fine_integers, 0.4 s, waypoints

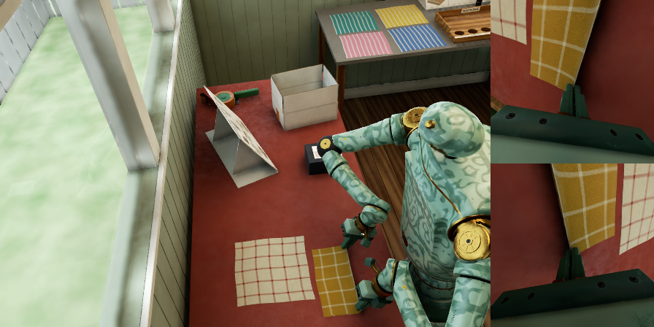R 341 -44 18, 43 -1 -90, 90 3 43, 2. L 342 193 19, 43 -1 -90, -90 -3 -43, 2. Base. Camera 591 856 1353, 5 -72 -70, -99 3 -11
34124,-4403,1800,19387,19970,4250,193,34161,19275,1888,-20166,19538,-4665,192,0,0,0

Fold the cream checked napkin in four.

33029,-4478,2966,20234,20882,2850,2692,33190,19240,2880,-20987,20482,-3157,2691,3,12,0
